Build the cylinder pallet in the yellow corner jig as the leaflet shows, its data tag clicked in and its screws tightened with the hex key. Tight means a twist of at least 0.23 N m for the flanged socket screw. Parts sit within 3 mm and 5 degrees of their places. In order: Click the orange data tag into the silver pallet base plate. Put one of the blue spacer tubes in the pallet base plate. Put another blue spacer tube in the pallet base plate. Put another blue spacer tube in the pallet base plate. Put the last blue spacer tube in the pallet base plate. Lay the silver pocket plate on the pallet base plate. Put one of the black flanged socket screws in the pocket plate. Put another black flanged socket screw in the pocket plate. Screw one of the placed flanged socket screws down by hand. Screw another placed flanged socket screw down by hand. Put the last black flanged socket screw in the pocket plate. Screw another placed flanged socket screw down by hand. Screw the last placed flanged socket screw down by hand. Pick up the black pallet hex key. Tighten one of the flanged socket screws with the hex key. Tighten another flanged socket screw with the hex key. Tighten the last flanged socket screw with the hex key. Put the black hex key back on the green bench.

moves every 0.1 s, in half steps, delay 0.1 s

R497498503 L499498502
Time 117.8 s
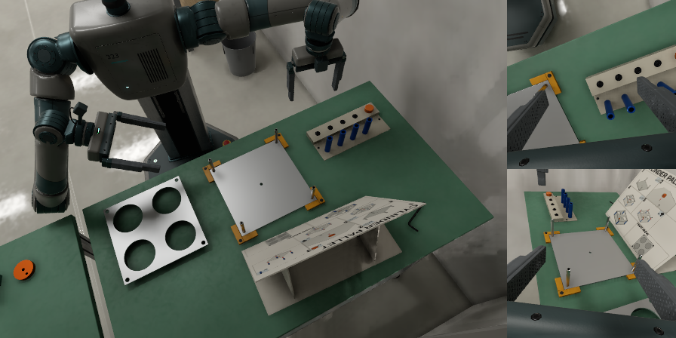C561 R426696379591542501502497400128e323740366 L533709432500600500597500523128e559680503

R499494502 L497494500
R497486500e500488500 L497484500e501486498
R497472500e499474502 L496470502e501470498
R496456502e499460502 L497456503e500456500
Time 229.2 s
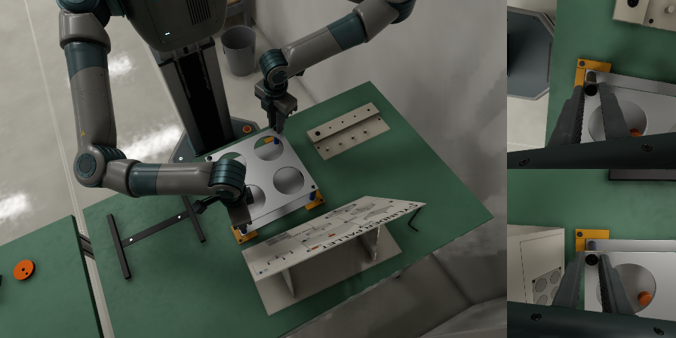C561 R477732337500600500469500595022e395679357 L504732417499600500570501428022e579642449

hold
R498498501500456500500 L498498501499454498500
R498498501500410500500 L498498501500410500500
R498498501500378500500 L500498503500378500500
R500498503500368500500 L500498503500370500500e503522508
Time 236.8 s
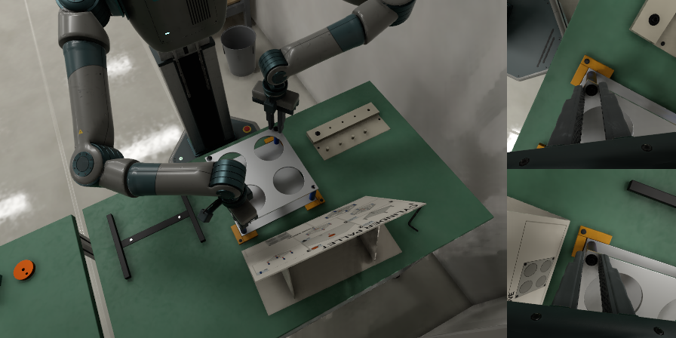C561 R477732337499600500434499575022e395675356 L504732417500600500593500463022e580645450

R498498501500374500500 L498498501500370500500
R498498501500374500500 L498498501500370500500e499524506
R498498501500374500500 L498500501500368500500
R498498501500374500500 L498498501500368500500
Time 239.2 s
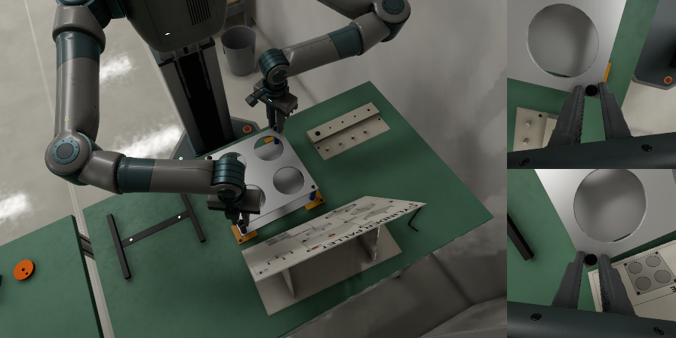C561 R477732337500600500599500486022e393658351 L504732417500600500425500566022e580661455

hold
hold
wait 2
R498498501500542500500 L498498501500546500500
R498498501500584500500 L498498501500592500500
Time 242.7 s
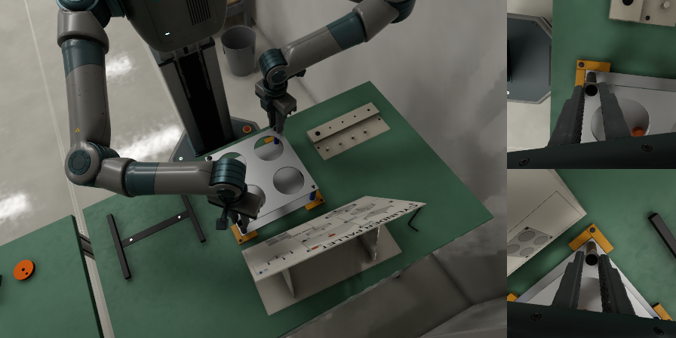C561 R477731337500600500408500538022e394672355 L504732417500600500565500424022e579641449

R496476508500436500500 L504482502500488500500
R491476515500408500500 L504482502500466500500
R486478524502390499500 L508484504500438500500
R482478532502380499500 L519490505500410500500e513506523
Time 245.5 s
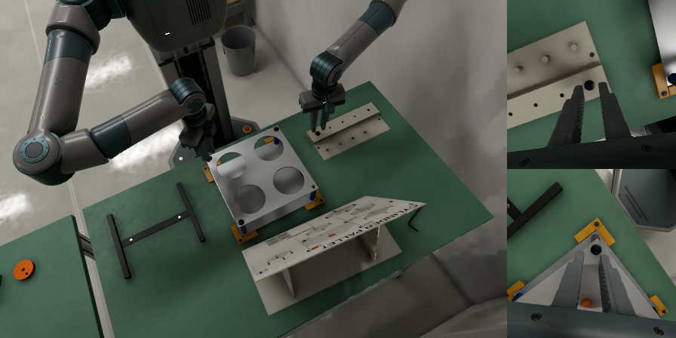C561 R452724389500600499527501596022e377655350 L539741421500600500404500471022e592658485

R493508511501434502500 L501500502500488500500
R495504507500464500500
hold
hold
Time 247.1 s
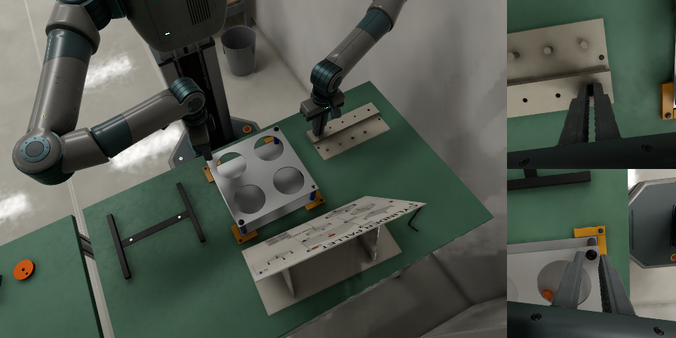C561 R451726391500600499480501598022e378654350 L540749422500600500410500457008e592662486

hold
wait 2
L498480501
L498458501
L498428501
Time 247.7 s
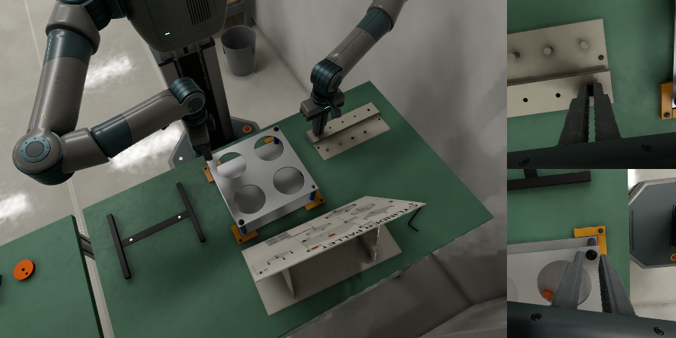C561 R451726391500600499480501598022e378654350 L540748422500600500410500457008e592662486

L496406495500496500500e507456492
L492392471500480500500e502452470
L487396442502458499500e493458439
L480426404502432499500e478474405
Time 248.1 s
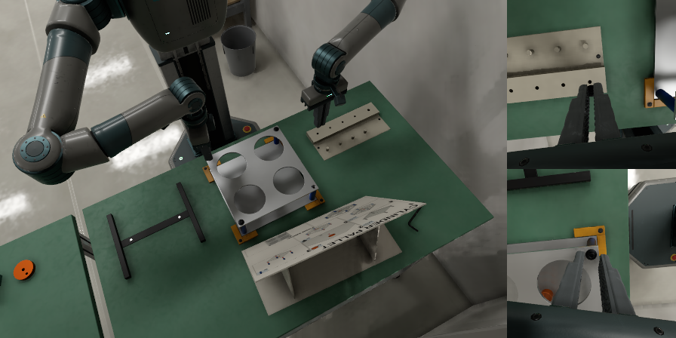C561 R451726391500600499480501598022e378654350 L539731419500600499413499451008e593655486

L475460377500412500500
L471486363500400500500
L471496360499396498500
L471500360499394498500
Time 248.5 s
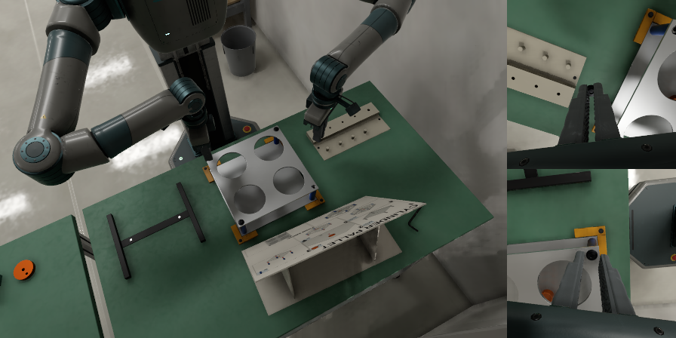C561 R451726391500600499480501598022e378654350 L535724397500600501450501413008e588652467

L471500363497394500500
L474502373497394500500
L476502386496398498500e435506411
L482502412498412497500
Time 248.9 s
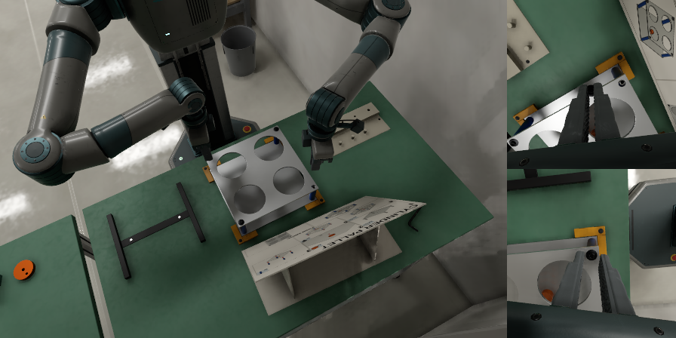C561 R451726391500600499480501598022e378654349 L531724376499600501505501400008e577655448

L489500437498430497500
L494500467499456498500
hold
hold
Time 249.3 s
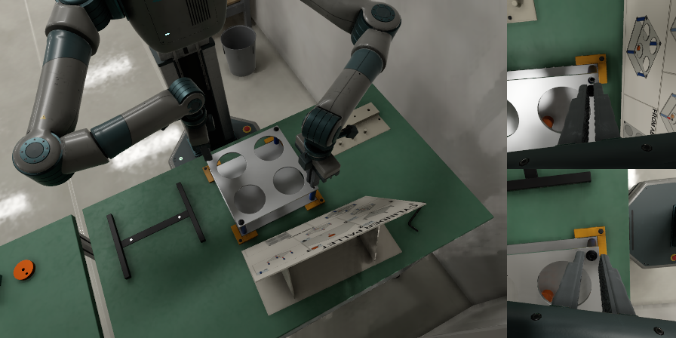C561 R451726391500600499480501598022e378654350 L528725363500600501550501414008e569655438

hold
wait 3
L500498503
L501498504
hold
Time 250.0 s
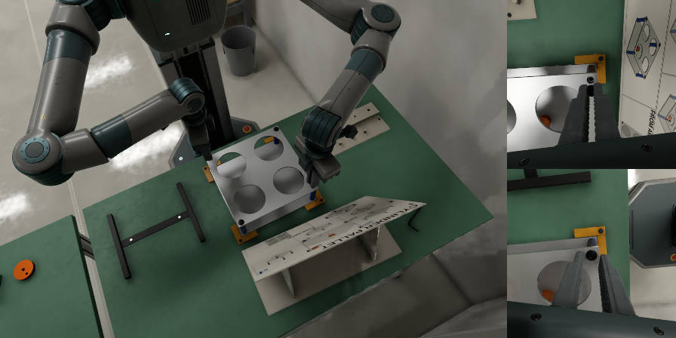C561 R451726391500600499480501598022e378654350 L529725363500600500551500414008e569656438

hold
hold
R498510501500500500494 L504510505
R498520501 L508520507
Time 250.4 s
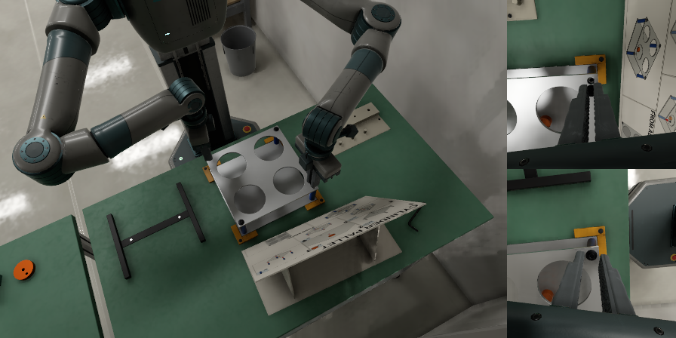C561 R451726391500600499480501598022e378654350 L529725363500600500551500414008e569656438

R498526501 L508526507
R501522502 L505524503
R500514503 L501522502
L500520503
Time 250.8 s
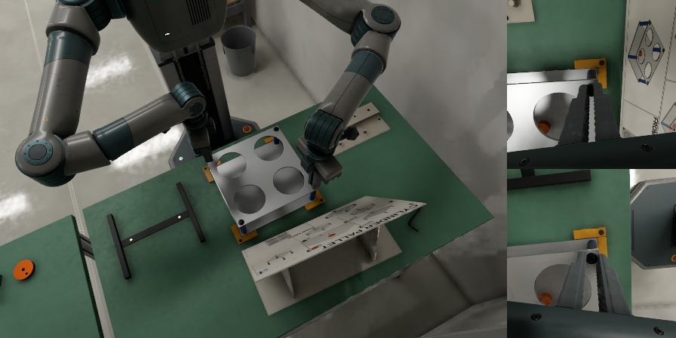C561 R451730391500600500480500598016e377657350 L530729363500600500551500414008e569658439

R498500501500500500500
L500504503497500500500
hold
R500498503500500500484
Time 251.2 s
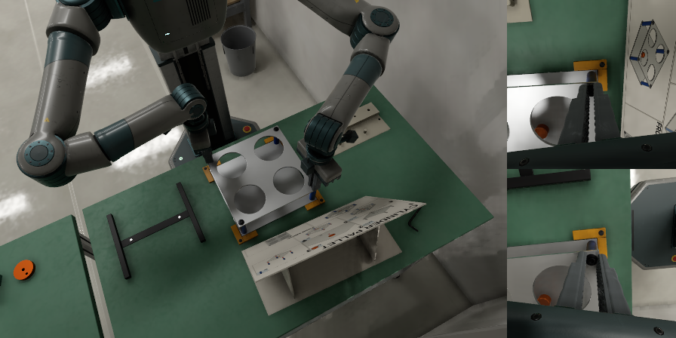C561 R451731391500600500480500598016e377657350 L530732363500600500551500414008e569659439

hold
hold
hold
hold
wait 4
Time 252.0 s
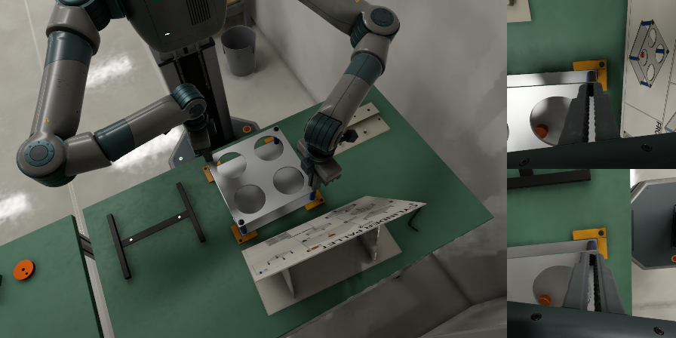C561 R451731391500600500480500598008e377657350 L530732363500600499551499414008e569659440

hold
R502498503500546500500e500504500 L498498501500546500500
R502498503500592500500 L498498501500594500500
R502498503500626500500 L500498503500628500500
R501498502499636498500 L500498503500634500500
R501498502499638498500 L500498503500636500500
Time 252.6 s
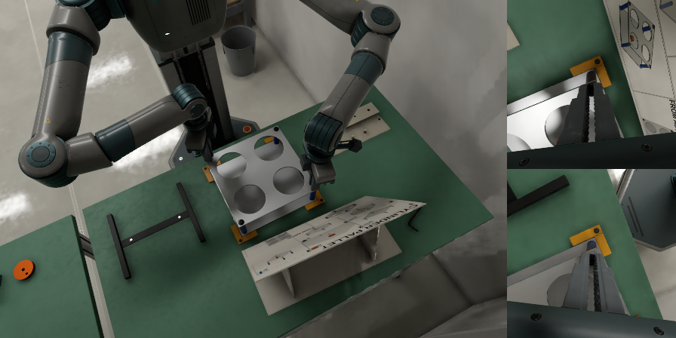C561 R451731391499600500512500599008e378659350 L530732363500600500519500402008e569658439

R501500502499638498500 L498498504499636498500
R501500502499636498500 L500498503499636498500
R501500502499636498500 L500498503500636500500
R501500502499636498500e493530508 L500500503502636499500
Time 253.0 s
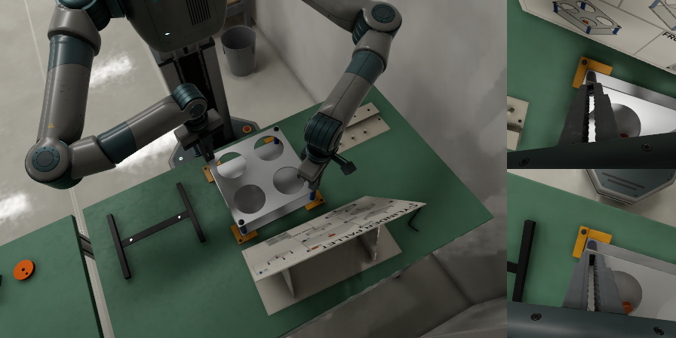C561 R451731391499600500588501548008e377665352 L530732363500600499433500426008e570656439

R501500502500638497500 L500500503502636499500
R501500502500638497500 L501500504500636500500
R501500502500638500500 L501500504500636500500
R501500502500636500500 L501500504500636500500
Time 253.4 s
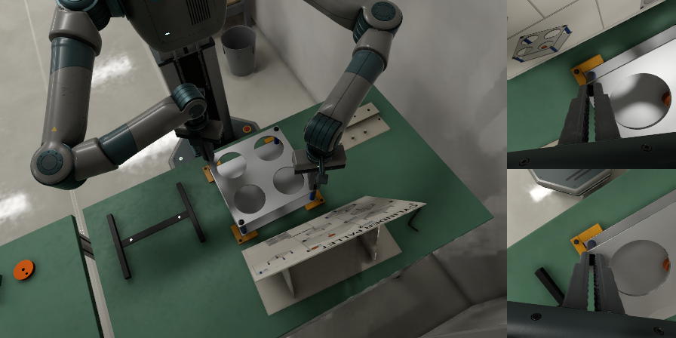C561 R451731391500600500594500467008e376671354 L530732363500600500400500500008e570654439

R501500502500636500500 L500500503502638499500e495484491
R500500503499636498500 L500500503502638499500
R500500503499636498500 L501500502502636499500
R500500503499636498500 L501500502500636500500
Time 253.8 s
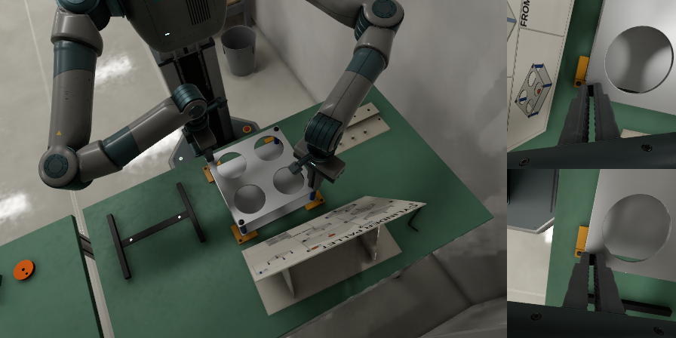C561 R451731391500600500539500408008e376678356 L530732363500600500434500575008e570652438

R500500503500636500500 L501500502500636500500
R500500503500636500500 L501500502499636498500
R500500503500638500500 L501500502499636498500
R500500503500638500500e503536520 L501500502499636498500
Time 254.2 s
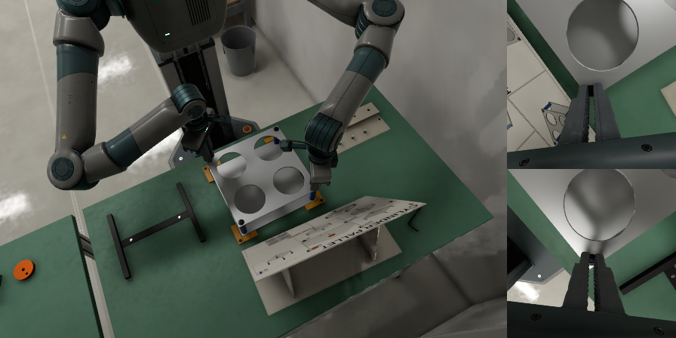C561 R451731391500600500467500406008e376685359 L530732363500600500500500600008e570650438

R500500503500636500500 L501500502500638500500
R500500503500636500500 L501500502500638500500
R500500503500636500500 L500500500499636498500
R500500503500636500500e509540524 L498500501499636498500
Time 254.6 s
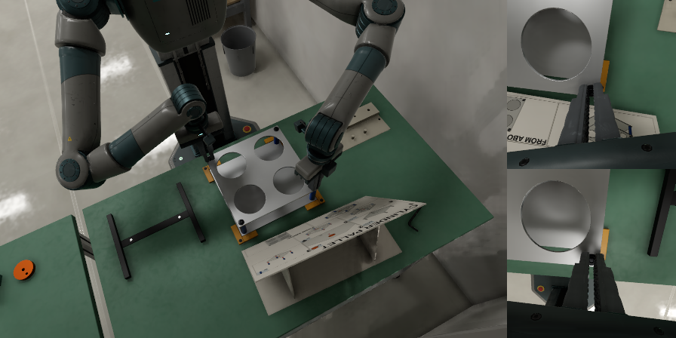C561 R451731391500600500404500471008e376691363 L530732363499600500581501558008e570649438

R500500503500628500500e505526516 L498500501499628498500
R501500504500590500500 L498500501499590498500
R501500504500546500514 L498500501500546500514
L498500501500516500500
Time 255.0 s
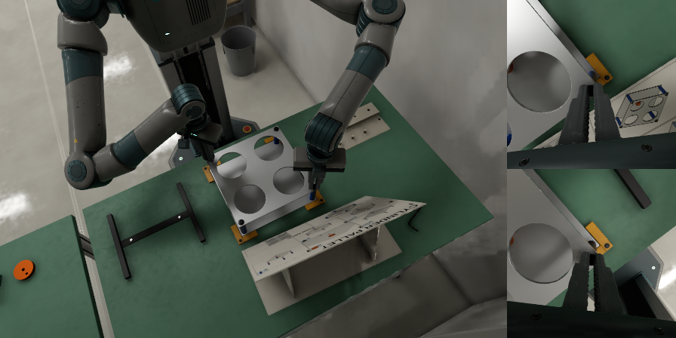C561 R451731391500600500411500545008e377697366 L530732363500600500599500487008e570648438

hold
R500498500
hold
R498498501
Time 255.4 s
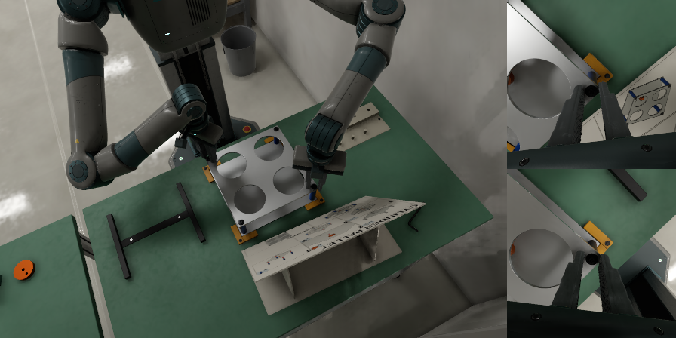C561 R451732391500600500414500550022e378697366 L530732363500600500598500480022e570649438

hold
hold
R500498503500454500500e489434460 L501496502500454500500
R500498503500410500500e484372431 L501496502500408500500
R497496500500378500500e486346424 L500498503500376500500
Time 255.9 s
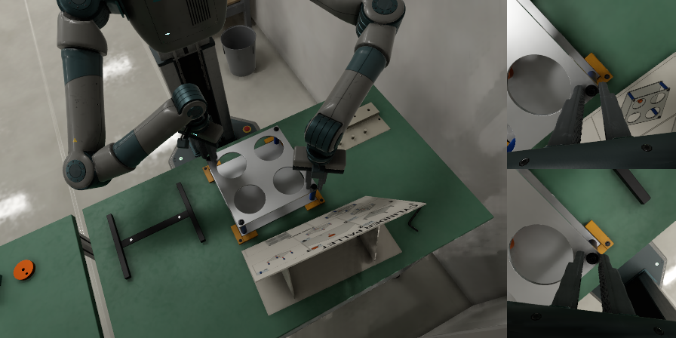C561 R452732391500600500407500538022e377695365 L530732363500600500600500494022e570649438

R496498501500370500500 L498498501500370500500
R497496502502366499500e493428472 L500498503500368500500
R497496502503366500500 L500496503500368500500
R498496501502366499500 L500498503500366500500
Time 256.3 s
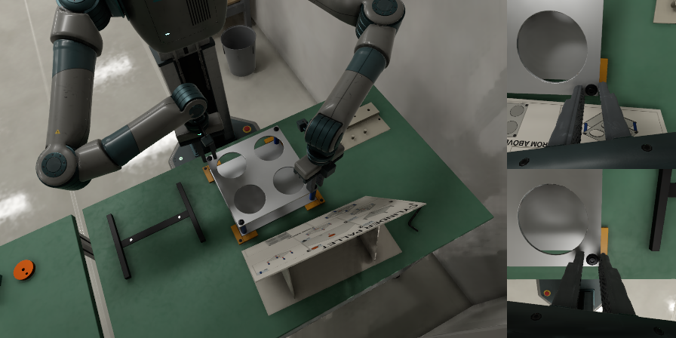C561 R451731391500600499408500460022e376674355 L531732363500600500574500567022e570650438

R498498501500368500500 L500498503500366500500e496502495
R498498501500368500500 L498498501500366500500
R500498503500368500500e504462489 L498496501500368500500
R500498503500366500500 L498498504500368500500
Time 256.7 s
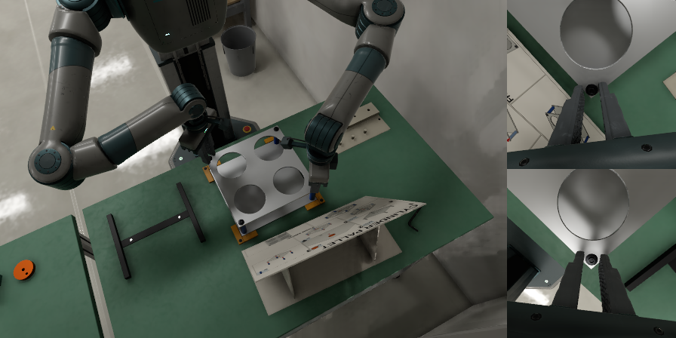C561 R451731391500600500466500406022e376668353 L531732363500600500501500600022e570650438

R500498503500366500500 L498498504497368500500
R498498501500366500500 L500498503497366500500
R498498501500368500500 L500498503500366500500
R498498501501368502500 L500498503500366500500
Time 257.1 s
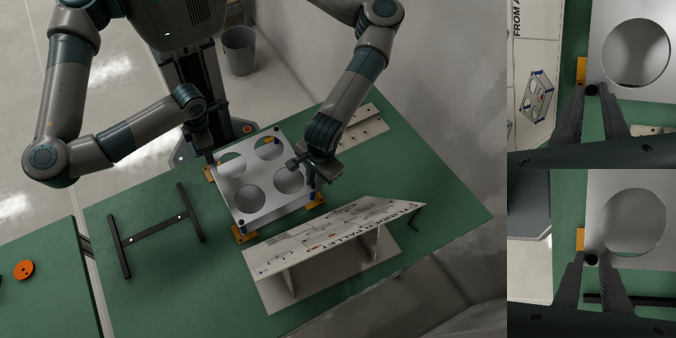C561 R451731391500600499546499411022e377662351 L531732363500600500428501570022e570651438

R500498503501368502500e504468492 L498498501500368500500
R501498502500366500500 L498496501500368500500
R501498502500366500500 L498498501498368501500
R500498503500368500500 L498498504500368500500
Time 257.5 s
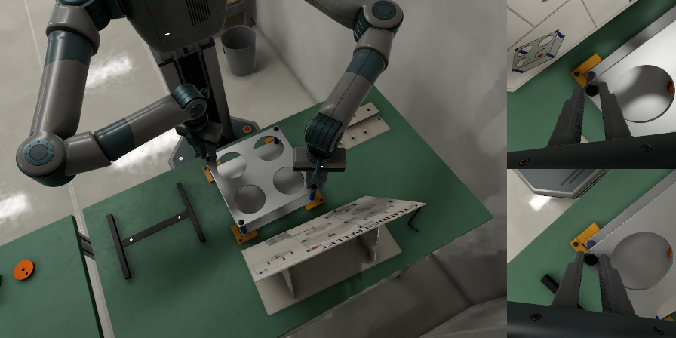C561 R451731391500600500596500472022e378657350 L530731363500600500400500495022e570653438

R498498501500368500500e506466495 L500498503499368498500
R498498501500368500500 L498496501500366500500
R498498501500366500500 L498498501500366500500
R500498503500366500500 L498498501500366500500
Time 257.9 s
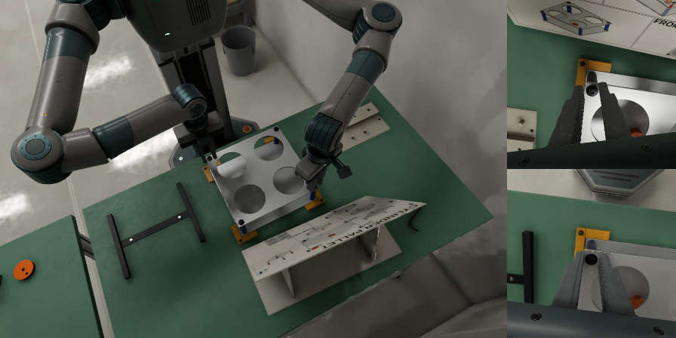C561 R451731391500600500586500551022e379651349 L530731363500600500435500424022e570655439

R498498501500368500500 L500498503500368500500
R498498501500368500500 L498496501499368498500
R498498501498374501500e510472497 L500496503500374500500e496508498
R500498503500412500500 L498498504500412500500
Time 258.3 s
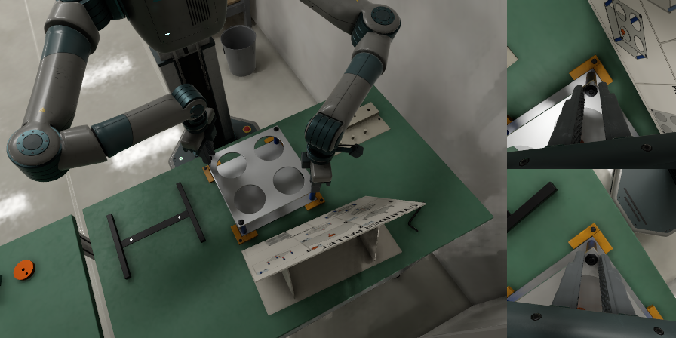C561 R451731391500600500522500597022e380647349 L530731363500600500510500401022e569658439

R500498503500456500500 L500498503500456500500
hold
hold
L498498501500500500500
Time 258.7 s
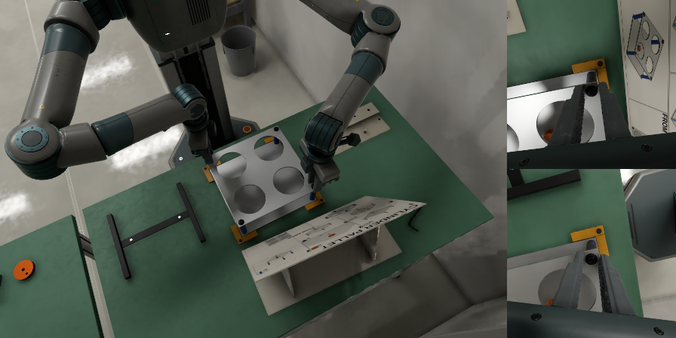C561 R451731391500600500493500600022e381644348 L530731364500600500538500408022e569658439

R498498501500500500478 L498498501500500500478
hold
hold
hold
hold
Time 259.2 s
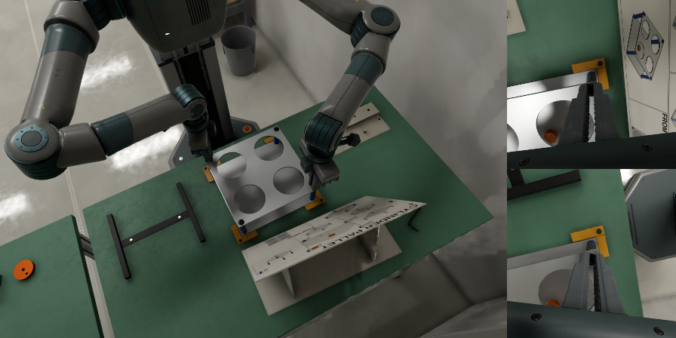C561 R451731391500600500493500600008e380644348 L530731363500600500538500408008e569658439

hold
R500498503498546501500 L500498503500546500500
R500498503498592501500 L500498503500590500500
R500498503500624500500 L500498503500624500500
R500498503499630498500e488528501 L500498503500632500500
R500498503499632498500 L500498503500634500500
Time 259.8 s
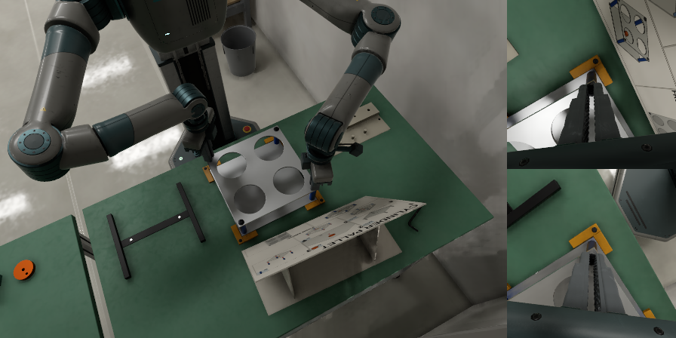C561 R451731391500600500536500593008e380647349 L530731363500600500496500400008e569657439

R500498503500634500500 L500498503500632500500
R500498503502634499500e491528505 L500498503500632500500
R500498503502634499500 L500498503499634498500
R500498503500634500500 L500498503499634498500
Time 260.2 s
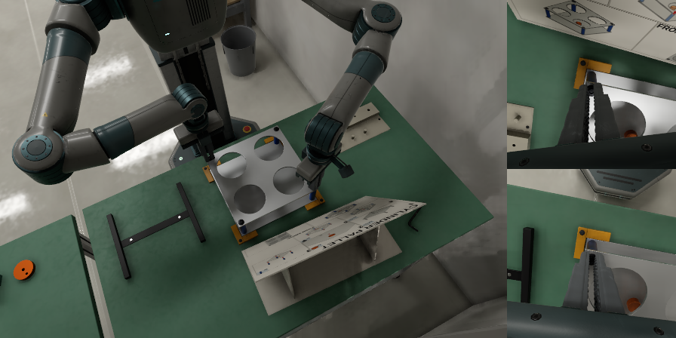C561 R451731391500600500593500538008e379652349 L530731363500600500425500434008e569655439

R500498503500634500500 L500498503500634500500
R500498503500634500500e494526505 L500498503500634500500
R500498503499634498500 L500498503500634500500
R500498503499634498500 L500498503500634500500
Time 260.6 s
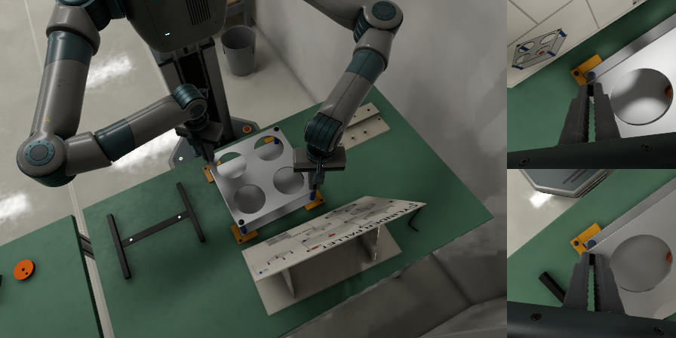C561 R451731391500600500591500458008e378657350 L530731363500600500401500510008e570654439

R500498503499634498500 L500498503502632499500e496486495
R500498503500634500500 L500498503500632497500
R500498503500634500500 L500498503500634497500
R500498503500634500500e495530507 L500498503500634500500
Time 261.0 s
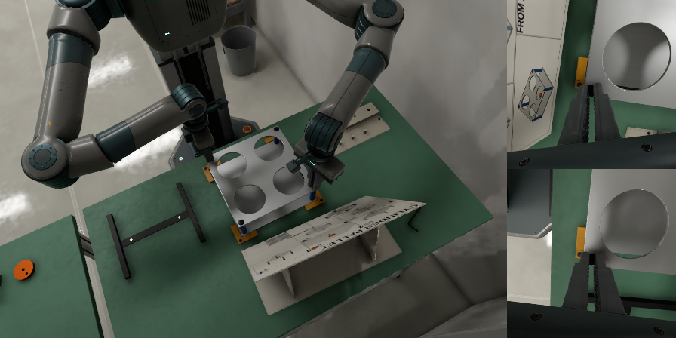C561 R451731391500600500531500405008e377662351 L530731363500600500439500579008e570651438

R500498503500634500500 L500498503500634500500
R500498503500634500500 L500498503500634500500
R500498503500634500500e496530508 L501498502502634499500
R500498503500634500500 L501498502502634499500
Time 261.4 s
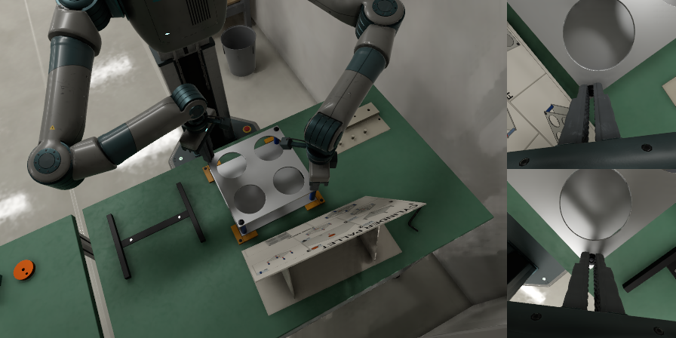C561 R451731391500600500451500413008e376668353 L530731363500600500517501599008e570650438

R500498503500634500500 L501498502499632498500
R500498503500632500500 L501498502499632498500
R500500503500632500500 L501498502499634498500
R500500503500634500500e500532513 L501498502499634498500e495490494
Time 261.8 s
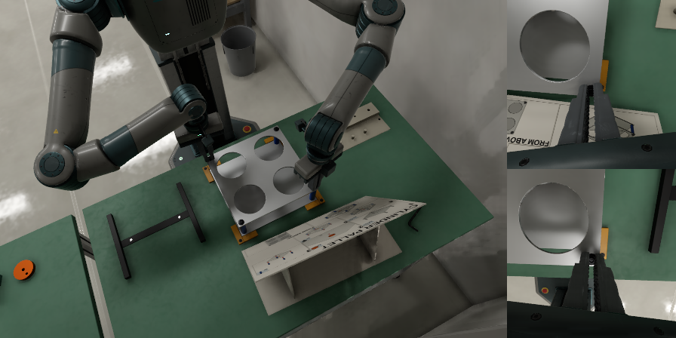C561 R451731391500600500403500476008e375674355 L530731364500600500583500555008e570649438

R500500503500626500500 L501498502500626500500
R500500503500588500500 L500498503500588500500
R500498503500544500514 L500498503499544498514
R500498503500514500500 L498498501499514498500
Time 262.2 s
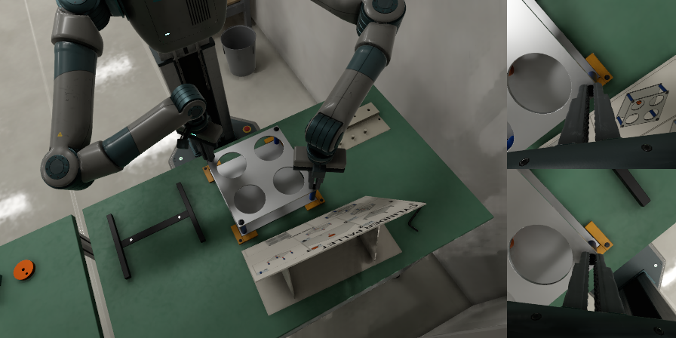C561 R451731391500600500410500543008e375679357 L530731364499600500599501490008e570648438

hold
L498498501
hold
hold
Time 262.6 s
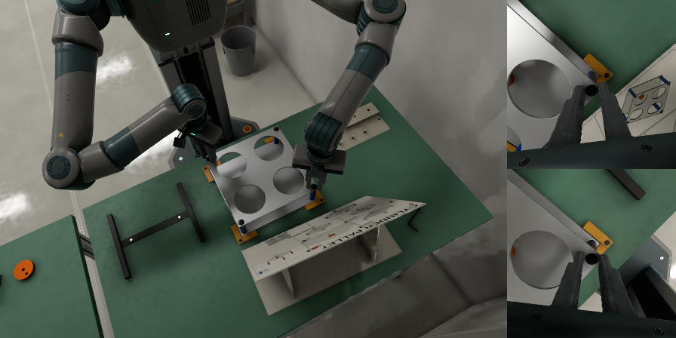C561 R451731391500600500415500553022e375680357 L530731363500600500598500478022e570648438

R498500501500454500500e502478493 L500498503500454500500
R498500501500410500500e501442479 L500498503500410500500
R498498501500378500500 L500498503500376500500
R498496501500370500500 L498500501500370500500
